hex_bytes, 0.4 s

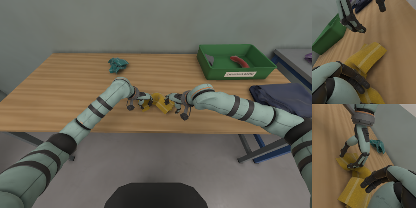R 76 459 342, -7 99 8, -64 -11 76, 52, tips 13 7 104, 17 71 105, 3 72 105. L -54 513 391, 1 100 0, -85 0 -53, 28, tips 13 -19 105, 17 -60 106, 3 -60 105. Base. Head 0 43. Camera 542, 0 78 62, 100 0 0

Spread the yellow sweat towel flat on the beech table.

8008008008008008005A88008008008008008008008008007F87FE83F7FB7ED800A59800800800800800800800800800800800800800800
